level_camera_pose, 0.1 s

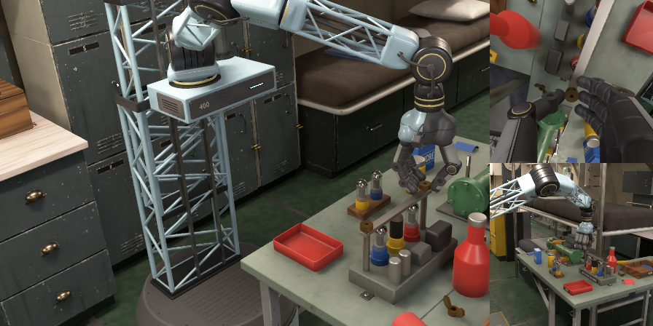R 342 658 1144, 1 100 0, -85 1 53, 22, tips 0 -23 176, 30 17 177, 0 22 178, -30 18 177. Camera 826, -4 45 89, 100 9 0
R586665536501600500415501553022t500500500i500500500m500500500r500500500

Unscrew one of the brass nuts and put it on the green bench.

R585664536500600500432500573024t500499500i500501500m500501500
